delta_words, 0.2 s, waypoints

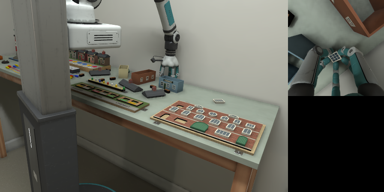R 165 376 1299, 1 100 0, 78 0 63, 32, tips 0 -25 148, 21 -7 147, 14 20 148, -14 18 147, -23 -7 147. Base. Camera 1244, 2 35 94, 100 -6 0

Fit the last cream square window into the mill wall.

R up 1 close 15t500503498i496502500m497497498r501499500l503501498 B500500500
